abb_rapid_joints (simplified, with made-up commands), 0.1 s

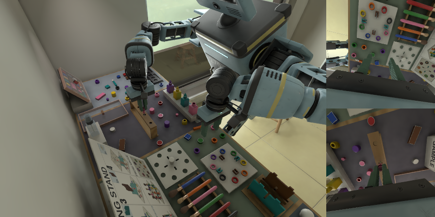R joints 128 2 -97 65 99 -86 -32, 572 28 127, 0 0 -100, 100 9 0, 11. L joints 151 66 -112 126 -77 88 -27, 410 303 172, 0 0 -100, 100 10 0, 48. Torso joints 345. Base. Camera 728 602 666, -30 -67 -68, -90 43 -3
T_ROB_R: MoveAbsJ [127.6,1.8,-96.9,65.5,98.7,-86.4,-32.2], v10, fine, tool0;
T_ROB_R: g_MoveTo 10.7;
T_ROB_L: MoveAbsJ [150.9,66.2,-111.8,125.9,-77.4,87.8,-27.4], v10, fine, tool0;
T_ROB_L: g_MoveTo 48.1;
Set_torso [345.2];
Set_base [0.0,0.0,0.0];

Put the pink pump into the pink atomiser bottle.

T_ROB_R: MoveAbsJ [131.0,1.6,-93.8,64.4,100.4,-91.0,-32.7], v300, fine, tool0;
T_ROB_R: g_MoveTo 7.9;
